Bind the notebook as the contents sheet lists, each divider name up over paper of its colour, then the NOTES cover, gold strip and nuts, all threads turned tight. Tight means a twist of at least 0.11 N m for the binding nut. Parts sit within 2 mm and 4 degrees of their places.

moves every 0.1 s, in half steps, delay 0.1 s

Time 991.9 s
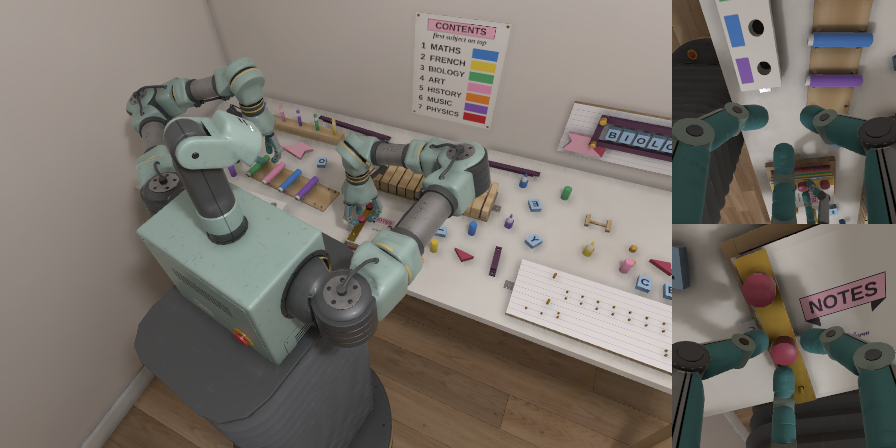C551 R496736443500600500544500410029t500478646i520512647m481511647e549657401 L435701473500600500509500600029t500523647i519489647m480489647e368661478

R500498497500346500500
R500498497500346500500
R502496496500346500500
R502498496499346501500
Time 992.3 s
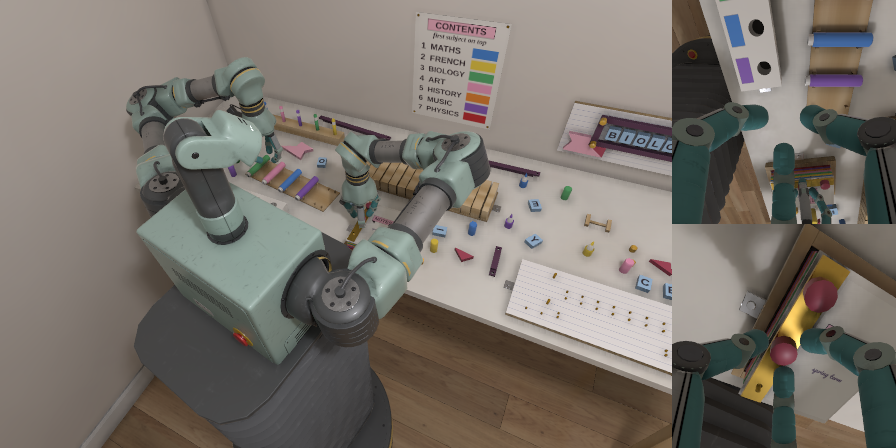C551 R496737443500600500596500470029t500478646i520512647m481511647e547652402 L435701473500600500509500600029t500523647i519489647m480489647e368661478

R500496497499346501500
R500498497500344500500
R501496499500344500500
R500498497500346500500
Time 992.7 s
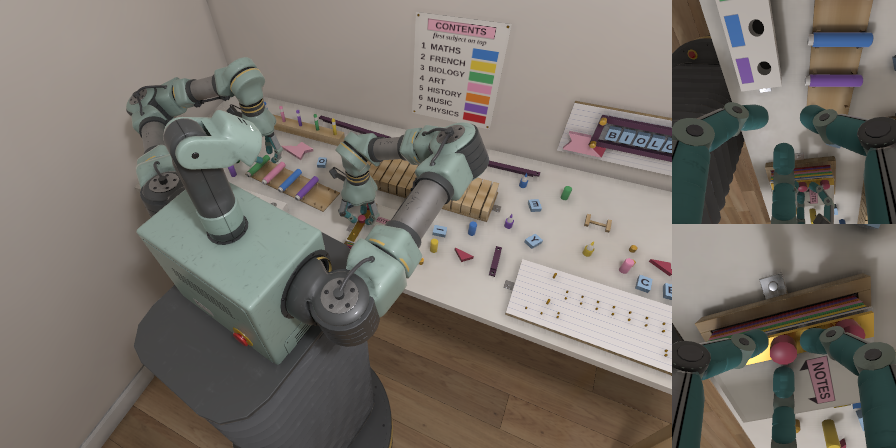C551 R496736443500600500587500549029t500478646i520512647m481511647e545647402 L435701473500600500509500600029t500523647i519489647m480489647e368661478

R500498497500350500500
R500500497500376500500
R502502496500406500500
R500502497500444500500
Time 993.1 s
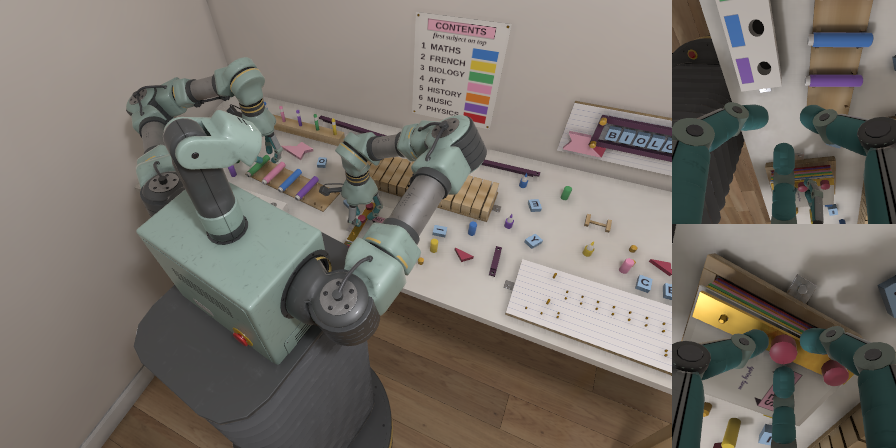C551 R496737443500600500535500594029t500478646i520512647m481511647e544644403 L435701473500600500509500600029t500523647i519489647m480489647e368661478

R500500497500470500500
hold
hold
hold
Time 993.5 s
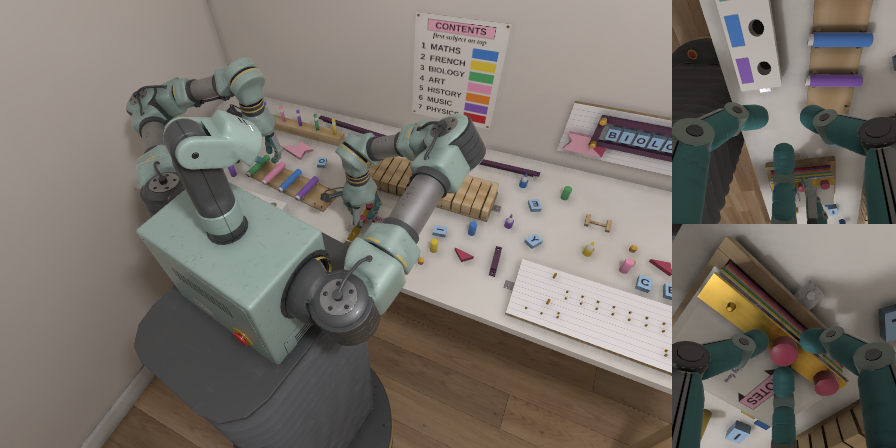C551 R496737443500600500523500597029t500478646i520512647m481511647e544644403 L435701473500600500509500600029t500523647i519489647m480489647e368661478

hold
Rt500504500i495497499m505498499
Rt500505500m505497499
Rt500505500i495497500m505497500
Rt500505500i496498500m504498500
